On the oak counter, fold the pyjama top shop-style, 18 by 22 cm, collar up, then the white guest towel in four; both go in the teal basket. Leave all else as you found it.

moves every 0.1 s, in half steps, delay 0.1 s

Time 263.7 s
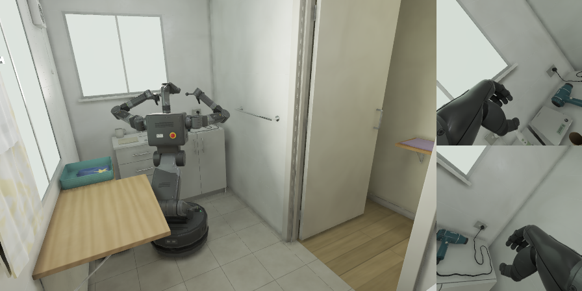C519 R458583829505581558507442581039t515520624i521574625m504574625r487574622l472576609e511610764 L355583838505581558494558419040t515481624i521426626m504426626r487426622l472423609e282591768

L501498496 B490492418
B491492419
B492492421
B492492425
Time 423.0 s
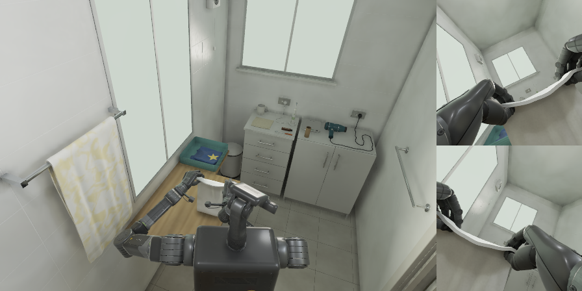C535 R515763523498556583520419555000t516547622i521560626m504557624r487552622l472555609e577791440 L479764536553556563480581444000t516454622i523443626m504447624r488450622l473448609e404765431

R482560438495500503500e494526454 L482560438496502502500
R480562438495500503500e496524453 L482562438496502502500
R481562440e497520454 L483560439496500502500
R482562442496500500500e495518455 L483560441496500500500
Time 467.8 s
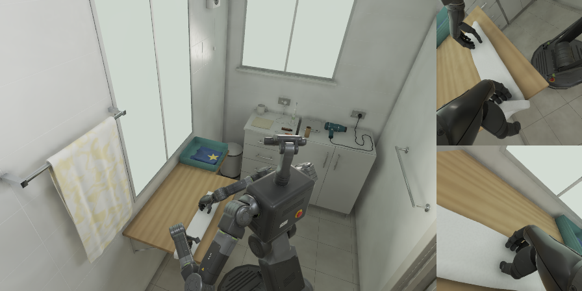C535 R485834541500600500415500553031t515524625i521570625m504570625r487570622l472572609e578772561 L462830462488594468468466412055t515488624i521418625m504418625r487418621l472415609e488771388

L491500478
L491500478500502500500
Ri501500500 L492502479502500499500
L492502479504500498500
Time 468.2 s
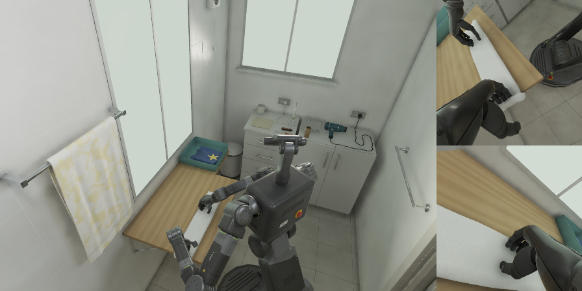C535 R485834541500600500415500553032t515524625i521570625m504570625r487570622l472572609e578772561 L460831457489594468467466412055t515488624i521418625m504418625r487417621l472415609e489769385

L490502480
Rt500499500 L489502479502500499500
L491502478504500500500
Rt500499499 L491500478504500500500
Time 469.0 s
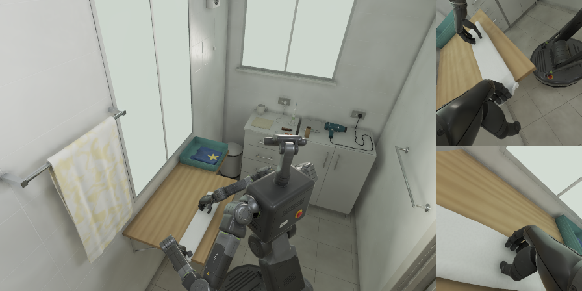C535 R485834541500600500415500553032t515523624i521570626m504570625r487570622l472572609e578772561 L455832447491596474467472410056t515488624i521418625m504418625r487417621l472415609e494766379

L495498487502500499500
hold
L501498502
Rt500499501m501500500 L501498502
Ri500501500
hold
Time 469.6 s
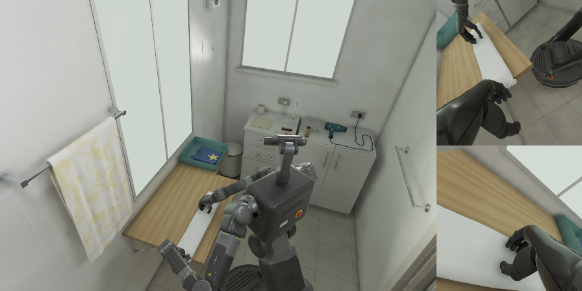C535 R485834541500600500415500553032t515523624i521570626m504570625r487570622l472572609e578772561 L454832444491597475467474409056t515488624i521418625m504418625r487417621l472415609e496765378

hold
Ri501500500 L500498504
Rm499500500
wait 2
Ri500501500
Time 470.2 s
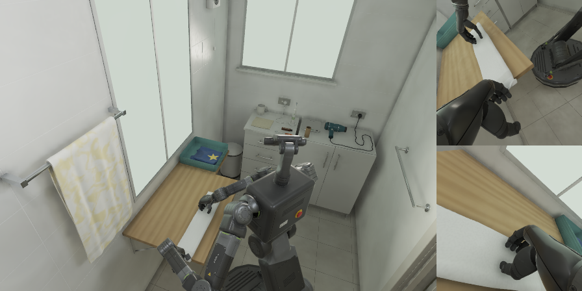C535 R485834541500600500415500553032t515523625i521570625m504570625r487570622l472572609e578772561 L454832445491597475467474409056t515488624i521418625m504418625r487417621l472415609e495765378

Rm500501500 L499500498504500498500t500505500i500495500m500495500r500495500l500495500
L497500495512500496500t500511500i500490500m500490500r500490500l500491498
L495498491517500498500
L495496489521500496500
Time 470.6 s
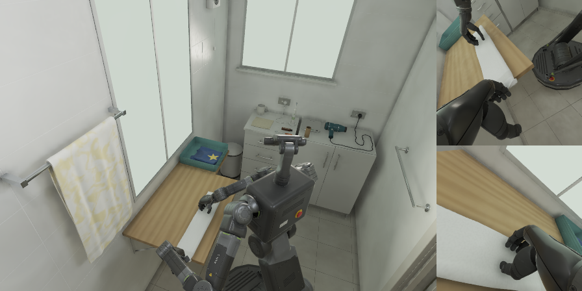C535 R485834541500600500415500553032t515523625i521570625m504570625r487570622l472572609e578772561 L454832444493598481466479408070t515495624i521410625m504411625r487410621l472409609e497765378

L494498488522500495500
L494498488524500494500
L494498488527500495500
L494498488529500494500
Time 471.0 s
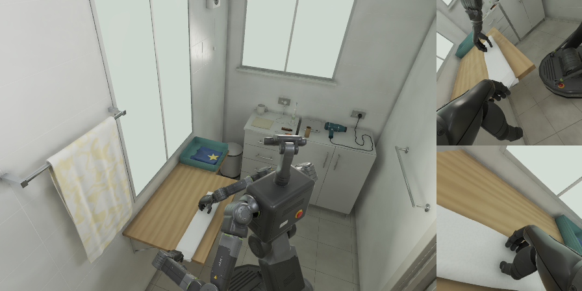C535 R485834541500600500415500553032t515524625i521570625m504571625r487570622l472572609e578772561 L452832442496600497466496406076t515499624i521408625m504408625r487407621l473410609e502767377

Rt500498500i499500500 L493500490530498493500
Rm500500501 L493500490533498494500
L494500492533500494500
L495500494535500493500
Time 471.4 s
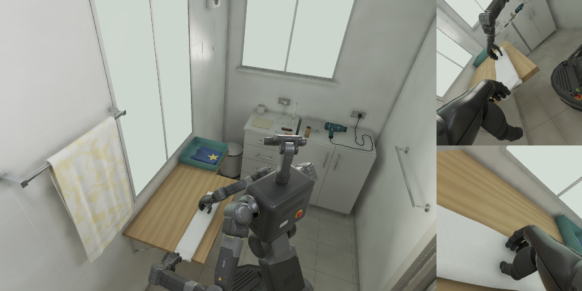C535 R485834541500600500415500553032t515523624i521570625m504570625r487570622l472572609e578772561 L451832440500598521467520408076t515499624i521408625m504408625r487407621l473410609e507771379

L494502496535498493500
L495504498535498493500
Ri501500500 L496506500535498493500
L496508502532496493500
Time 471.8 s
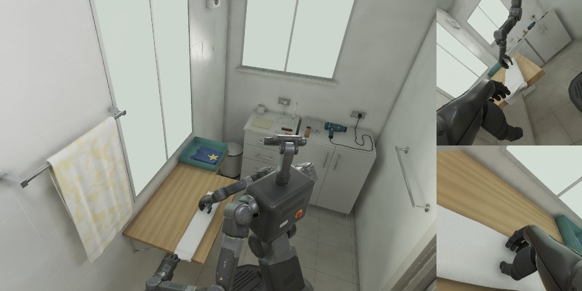C535 R485834541500600500415500553032t515523624i520570625m504570626r487570622l472572609e578772561 L450832440505589545469544416076t515499624i521408625m504408625r487407621l473410609e508777383

Rt500499500 L497510504532496493500
L496510506531496495500
L497512508530496493500
L499514507529496494500
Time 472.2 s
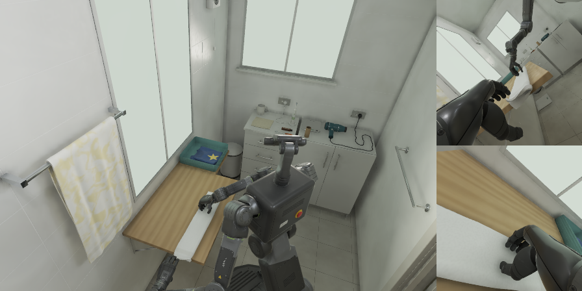C535 R485834541500600500415500553032t515523624i521570625m504570626r487570622l472572609e578772561 L449834441507576565474564428076t515499624i521408625m504408625r487407621l473410609e506783390

Ri500501501m500501500 L499514507527498495500
L500512509524498494500
L498510510521496494500
L500510509518496495500
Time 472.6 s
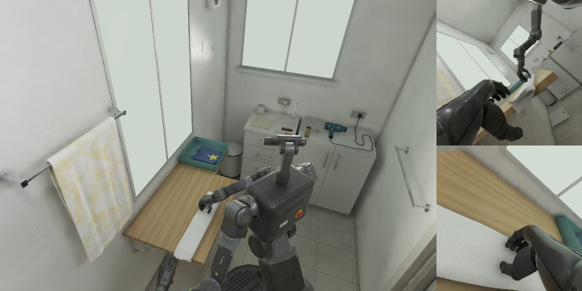C535 R485834541500600500415500553032t515523624i521570626m504570625r487570622l472572609e578772561 L449836443508561579479578441076t515499624i521408625m504408625r487407621l473410609e501787398

L499508507513498498500
Ri500501500 L500502504506500499500
hold
hold
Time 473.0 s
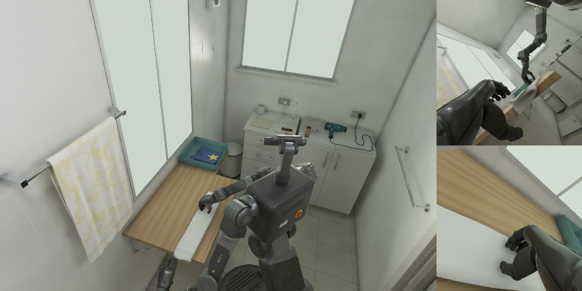C535 R485834541500600500415500553032t515523624i521570626m504570625r487570622l472572609e578772561 L449838444508554584481583448076t515499624i521408625m504408625r487407621l473410609e497788402

L503498505t500502500i500498500m500498500r500498500l499495498
Ri500501500 L505500511t500507500i500493500m500492500r500492500l500494497
Rt500499501 L505500515t500507500i500493500l500493497
L506498517498500501500i500495500l500494497
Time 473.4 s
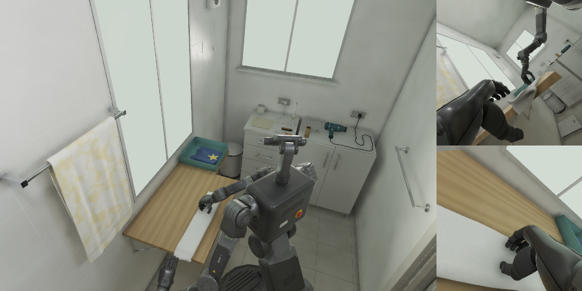C535 R485834541500600500415500553032t515523624i521570626m504570625r487570622l472572609e578772561 L449838445508554584481583448086t515504624i521403625m504403625r487402621l473408608e498789403

L507498519l499494497
Ri500501499 L509500522l499494497
L508500525
Rt500499500 L510498529
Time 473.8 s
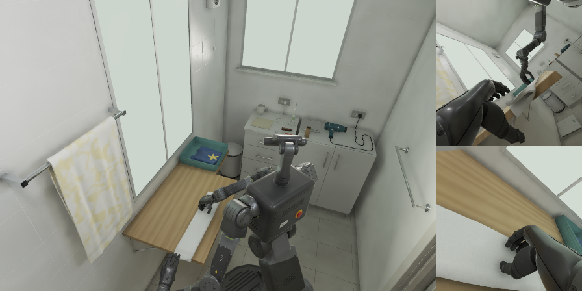C535 R485834541500600500415500553032t515524625i521570625m504570625r487570622l472572609e578772561 L450838449508555583481583447092t515506624i521400625m504400625r487400621l473404606e500790403

L511498530
L512500532
Ri500500501 L514500536
Rm500500499 L515500537
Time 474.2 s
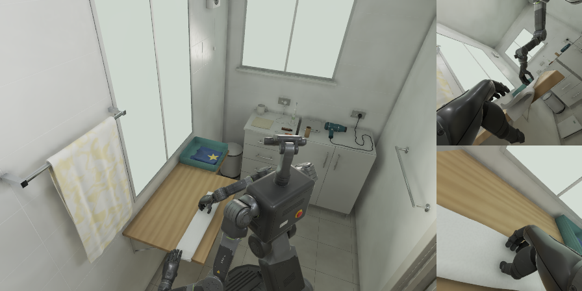C535 R485834541500600500415500553032t515524625i521571625m504570625r487570622l472572609e578772561 L453838456508555583481583447092t515507624i521400625m504400625r487400621l473403606e504792404

L513500538
Rt500499499 L513500538
L512498537
Rm500500501 L513498534e513504503
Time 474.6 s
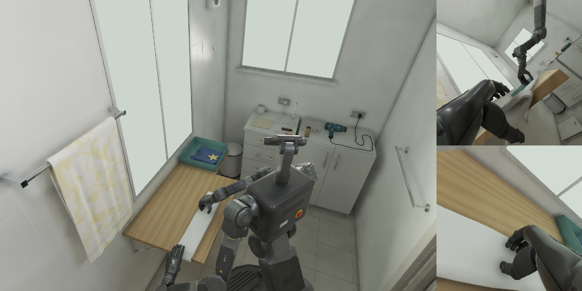C535 R485834541500600500415500553032t515523624i521570625m504570624r487570622l472572609e578772561 L455839463508555583481583447092t515507624i521400625m504400625r487400621l473403606e508794406

L512498532
Rt500502500i500498500m500501501r500496500l500496500 L513498529
Rt500507499i500496499m500500499l500495500 L512498528
Rt501509499i500495499m500499500r500496500 L511496526
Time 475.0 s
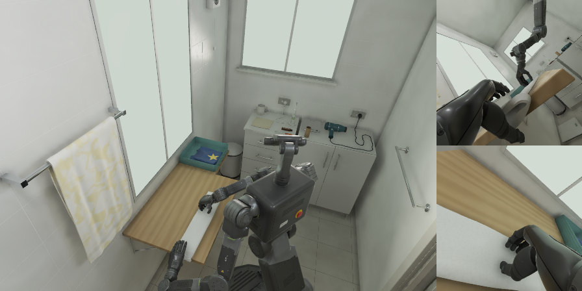C535 R485834541500600500415500553031t515524624i521570625m504570625r487568622l472570609e578772561 L458839469508555583481583447092t515507624i521400625m504400625r487400621l473403606e510795408

Rm500499500 L507496523
Rt500502500r500498500l500499500 L507498519
Rm500499500r500497500l500498500 L505498513
Rt500498500i500499500 Lt501496502
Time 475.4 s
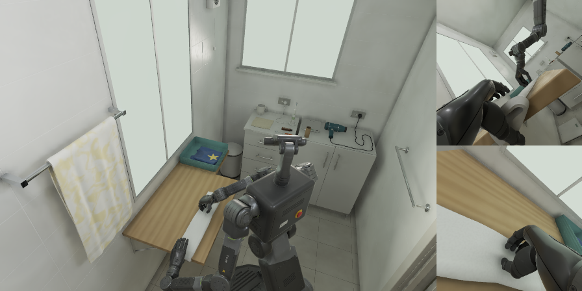C535 R485834541500600500415500553022t516530623i521566625m504569625r487565622l472567609e578773561 L459839473508555583481583447096t514511623i521400625m504400625r487400621l473403606e512796409

R501502502t500498501l500498500
Rt500497501 Lt502492502
Ri500500501 Lt502489503
Rm500500501r500499500 Lt503488503
Rl500499500 L504496507t502489503
L500496500t503488503
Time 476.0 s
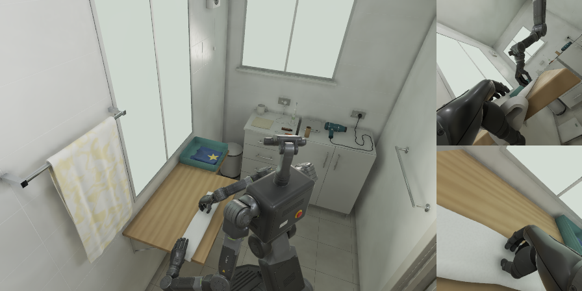C535 R485834541500600500415500553023t515528624i521566625m504568625r487563622l472565609e578773561 L459839473508555583481582447096t514511623i521400625m504400625r487400621l473403606e512796409

Ri500499500m500499500r500499500l500498500 L496496488t503487503
L491496478
Rr500499500 L488496472t501491502
L487498471t500494501i500501500l499497499
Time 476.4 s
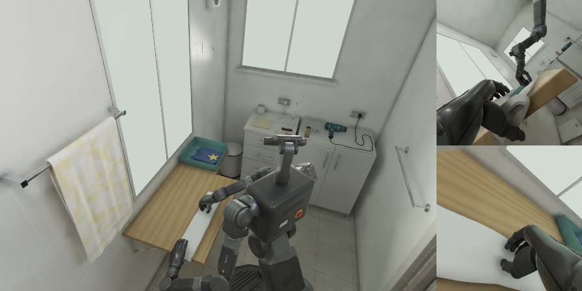C535 R485834541500600500415500553023t516528624i521565626m504567625r487562622l472563609e578773561 L458839471508555583481583447088t517503625i521400625m504400625r487400621l473403606e511796408

L489498470t499504499
L489498470t498506499m500501500r500504500l499501500
R504502503 L490498467t499500500i500503501m500502501r500506500l500504502
L488500468t499502499i500502500m500502500r500502500l500499500
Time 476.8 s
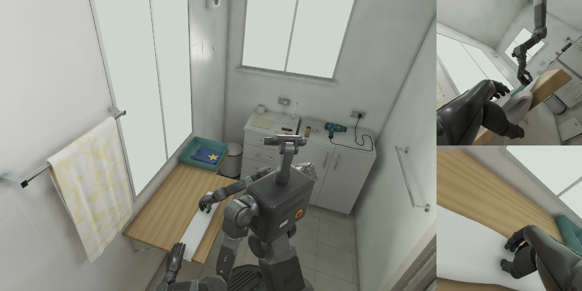C535 R485834541500600500415500553023t516528624i521565626m504567625r487561622l472563609e578773561 L456838464508555583481583447086t516502625i521401625m504400625r487401621l472402605e508794407

R505502504 L489500470t500499499i500504500m500504500r500501500l500501500
R504502507 L493498477t499500499m500504500r500503500l500503501
R505502509t499500500 L497498486t500497500i500504500m500505500
R505502509 L499500494t500496500i500504500m500505500r500505500l500501501
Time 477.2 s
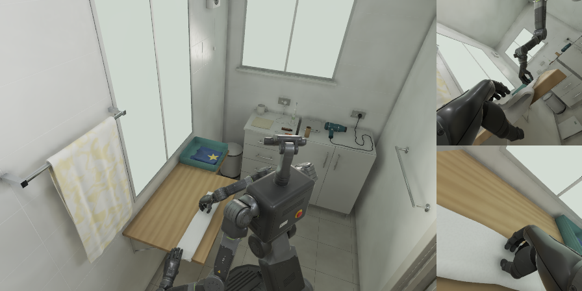C535 R485834541500600500415500552023t516528624i521565626m504567625r487561622l472563609e578772561 L453839458508555583481583447082t515501625i521405626m504404625r487405621l473407608e505793405

R505502509r500499500 L498500496t500496500i500504500m500504500
R504502512 Lt500497500i500504500m500505500r500504500l500501500
R504502512 L499500498t500497500i500504500
R505502513 Lt500497500i500504500m500505500r500504500l500503501
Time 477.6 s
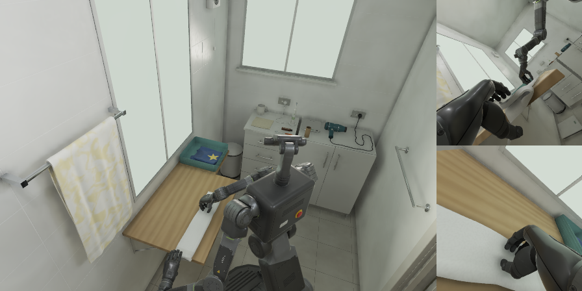C535 R486834542500600500415500552023t516528624i521564625m504567625r487561622l472563609e579772562 L453839456508555583481583447072t515497625i521410626m504410625r487410621l473409608e504792405

R505502513 Lt500497500i500504500m500503500
R506502512 Lt500497500i500502500
R505502509 Lt500495500i500502500m500502500r500505500l500506500
Lt500489500i500506500m500504500r500506500l500506500
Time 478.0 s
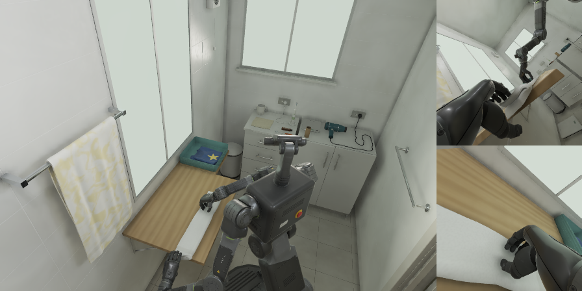C535 R486834544500600500415500552023t516528624i521564625m504567625r487560622l472563609e580772562 L453839456508555583481583447064t515494625i521414626m504414625r487414621l473412609e504792405

Lt500501500i501500500m500501500r500501500l499500500
Lt500503500i500498500m500499500r500497500l500497500
hold
Ll500498500
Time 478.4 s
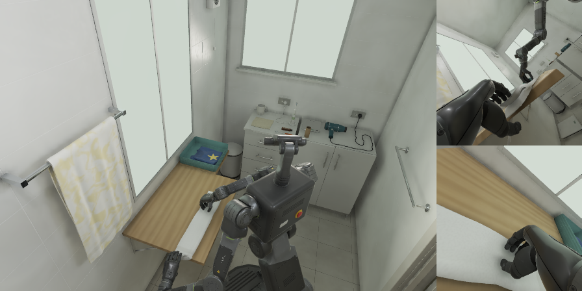C535 R486834544500600500415500552023t516528624i521564625m504567625r487560622l472563609e580772563 L453839456508555583481583447060t515490625i521416626m504416625r487416621l472414609e504792405

Lm500499500
Lt500503500i500497500m500496500r500496500l500498500
R502496504 L501498502502500499500t500506500i500494500m500493500r500494500l500496499
R503490505501502502500 Ll500495498
R503484505 L501496502502500499500m500497500
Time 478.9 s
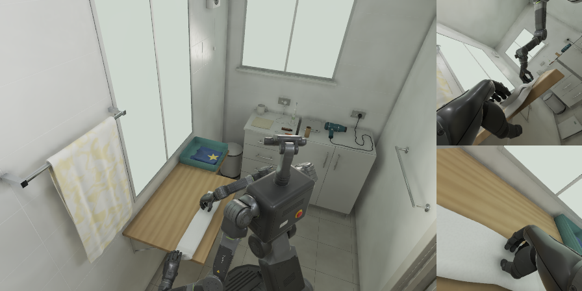C535 R486834544500600500415500553023t515528624i521564625m504567625r487560622l472563609e580772563 L453839456508554584481583448070t515496625i521410626m504410626r487410621l472409609e504792405

R502480504501502502500
R504476503t500497500i500504500m500502500r500509500l500508500 L502494499502500499500
R506476504504502503500t500495500i500506500m500503500l500509500
R507474505505502504500m500503500r500508500l501508500 L501496502502500499500
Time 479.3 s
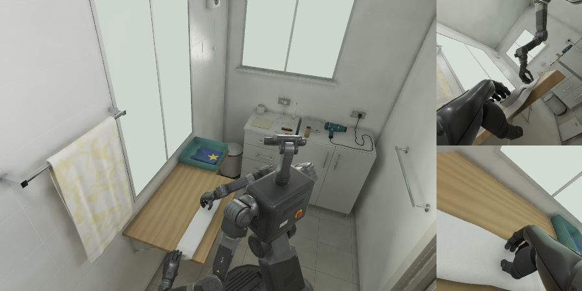C535 R487830545499600501416499554026t515526624i521566625m504568625r487565622l472567609e581771564 L453839456509553584482584449074t515498625i521409626m504409625r487409621l473410609e504792405

R507474505503502505500 L502496504502500499500
R509472509503504505500e506488512 L502496504502500499500
R510470511503504505500l500501500 L504496503502500499500
R516470519505506504500
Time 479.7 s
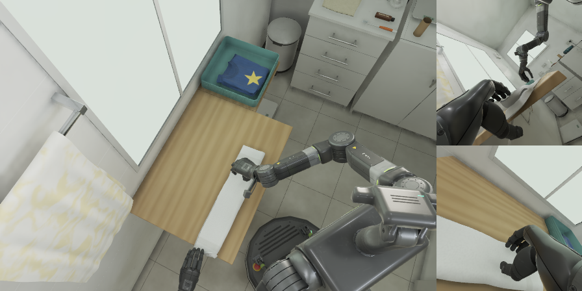C567 R507835357495600504424494565032t515523624i521570625m504570625r487570622l473572609e602781366 L461849272519552583476585452074t515498625i521409626m504409625r487409621l473410609e505803216

R530470523506506506500 L503498505
R546466539507508507500 L504498509
R562466553508510509500 L506498513
R574468564509512511500e578486527 L509498513
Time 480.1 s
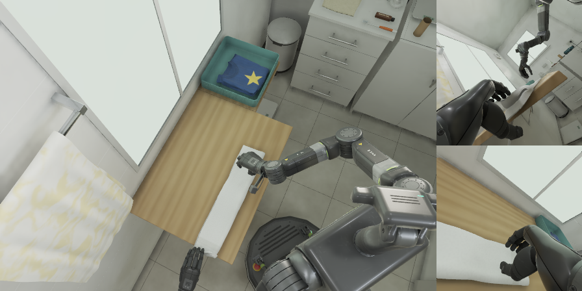C567 R514829364491599509428487568032t515523624i521570625m504570625r487570622l473573609e609780370 L461849273519552584477585453074t515498625i521409626m504409625r487409621l473410609e505804217

R580468569509514511500e587482526 L509498513
R582468573509514511500e591478521 L509500513
R582472568511512509500e590480512 L507500514
R578476563511512509500e585480505 L507498514
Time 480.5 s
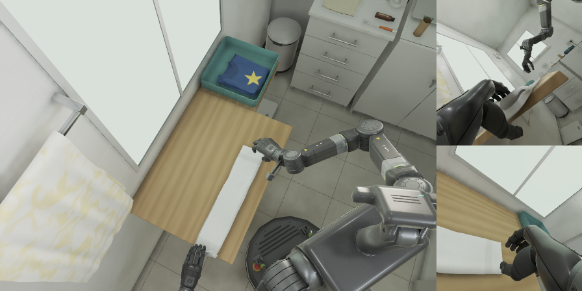C567 R530822378485597518436477573032t515523624i521570625m504570625r487570622l473573609e627776375 L463850276519552583477585453074t515498625i521409626m504409625r487409621l473410609e507804217

R574478556511510509500e580480502 L507498514
R571480551510510508500e575480498 L507498514
R568482548509510506500e572480495 L506498513
R566484545509508506500e567480492 L506498513
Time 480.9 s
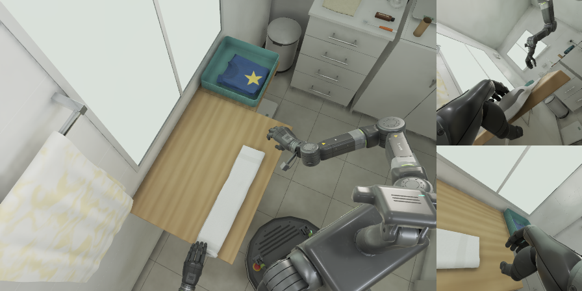C567 R545818390480594526444467576032t515523624i521570625m504570625r487570622l473573609e644772375 L464849279519552583477585453074t515498625i521409626m504409625r487409621l473410609e508805218

R565486543510508508500e567478489 L508498512
R562488538509508506500 L508498512
R558488536509506506500 L505498511
R554490534508506504500 L505500511
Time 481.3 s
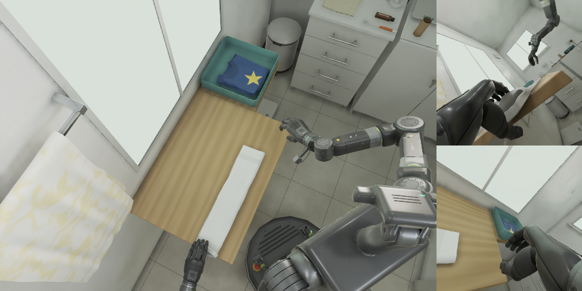C567 R558815398478591534450459576032t515523624i521570625m504570625r487570622l473573609e658767373 L466849281519552583477585453074t515498625i521409626m504409625r487409621l473410609e510806218

R551492529508506504500 L504498509
R544492526507504503500 L504498509
R540496524505504504500 L503498508
R524496515 L502500506
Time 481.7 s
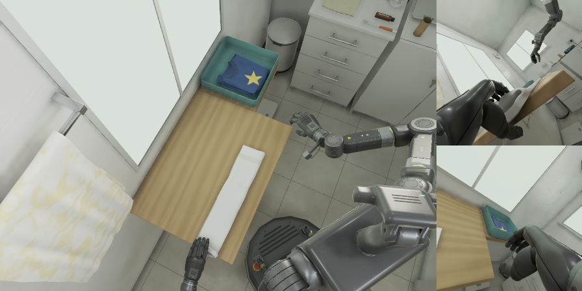C567 R568813404476589539453454576032t515523624i521570625m504570625r487570622l473573609e668764369 L466849283519552583477585453074t515498625i521409626m504409625r487409621l473410609e511806219

hold
hold
hold
hold
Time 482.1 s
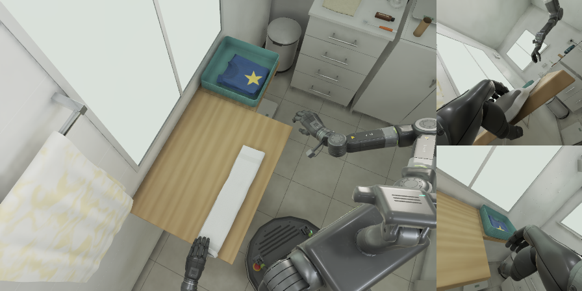C567 R570813405476588540455453576032t515523624i521570625m504570625r487570622l473573609e671763368 L467849283519552583477585453074t515498625i521409626m504409625r487409621l473410609e511806219

R499500503
R498502504
L497498499
R498500501
hold
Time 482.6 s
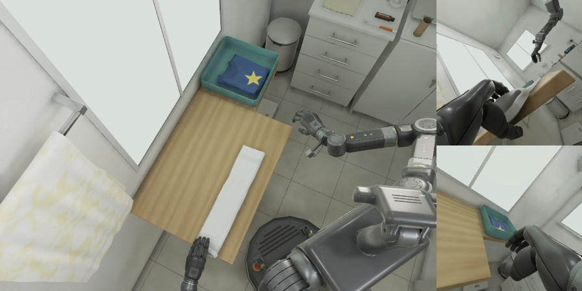C567 R570813406476588540455453576032t515523624i521570625m504570625r487570622l473573609e670763368 L466849283519552583477585453074t515498625i521409626m504409625r487409621l473410609e511806219

hold
hold
L501504502l499498499
L502508503t500494500i500503500m500502500r500502500l500499500
L502508503t500497500m500503500
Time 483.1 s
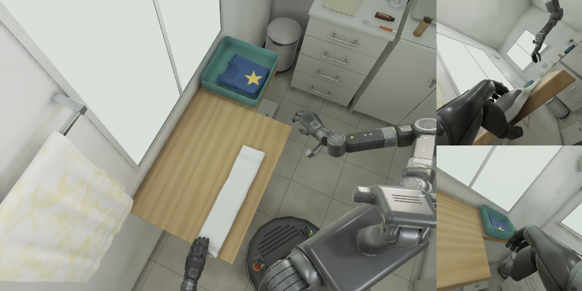C567 R570813406476588540455453576032t515523624i521570625m504570625r487570622l473573609e670763368 L466850283519552583476585453074t515498625i521409626m504409625r487409621l473410609e511806219

L501508504t500493500i500504500r500504500l499500500
L499506503t500501500i500501500m500502500
L501506502t500498500i500501500r500505500l500504500
L500506500t500488499i500507500m500504499r500505500l500505500
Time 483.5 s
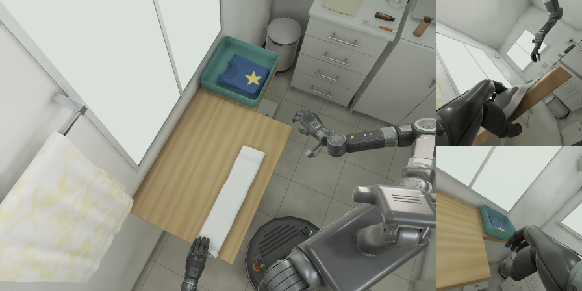C567 R570813406476588540455453576032t515523624i521570625m504570625r487570622l473573609e670763368 L466851284519552584477585453065t515492625i521413626m504411625r487412621l472411609e510807221

L501504502t500498500i500503500m500504500r500502500l500501500
Lt500491499i500506500m500505500r500504500l500503500
Lt500505500i500499500m500501500r500499500l500499500
Lt500502500i500501500m500502500r500501500l500501500
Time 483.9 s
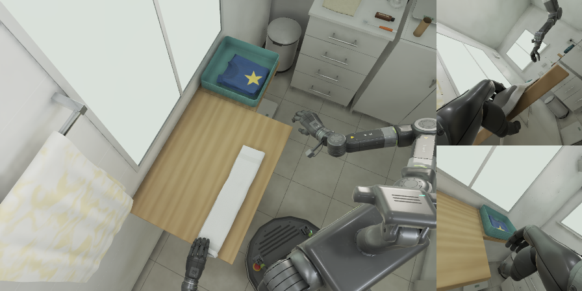C567 R570813406476588540455453576032t515523624i521570625m504570625r487570622l473573609e670763368 L467852284519552584476585453055t515487625i521417626m504416625r487417621l472414609e510807221

L500500500
Lt500498500i500502500m500503500r500503500l500503500
L499500498t500496500m500501500r500505500l500505500
Lt500489499i500505500m500502500r500505500l500505500
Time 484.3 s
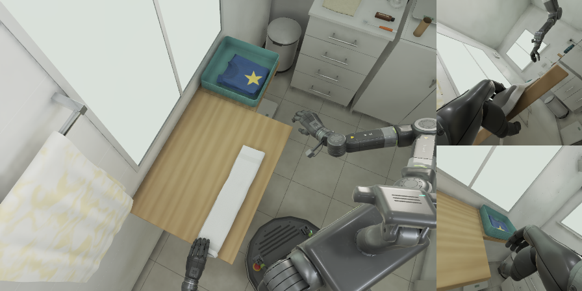C567 R570813406476588540455453576032t515523624i521570625m504570625r487570622l473573609e670763368 L467852284519552583477585453055t515488625i521418626m504418625r487418621l472416609e510807221

L495498496t500498500i500503500m500503500r500502500l500502500
L496496493t500493499i500505499m500504499r500504500l500504500
L496496493t500501500i500502500m500502500r500502500l500501500
L496496493t500498500i500505500m500504500r500503500l500503500
